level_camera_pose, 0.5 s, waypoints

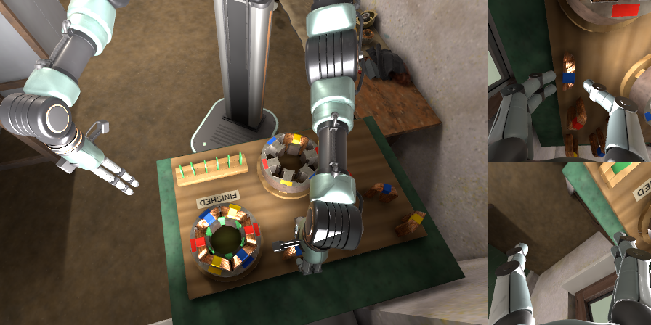R -340 576 260, 0 100 0, 90 0 -43, 126, tips 0 -75 146, 12 74 147, -12 74 147. L 135 637 95, 0 100 0, -15 0 99, 42, tips 0 30 146, 12 -29 147, -12 -29 147. Base. Camera 756, 0 89 45, 100 0 0
R415644315500600500590500457126t500500500i500500500m500500500 L534659274500600500485500599042t500500500i500500500m500500500 B500500500

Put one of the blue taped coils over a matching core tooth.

L534661274500600500485500599030t500494500i500506500m500506500
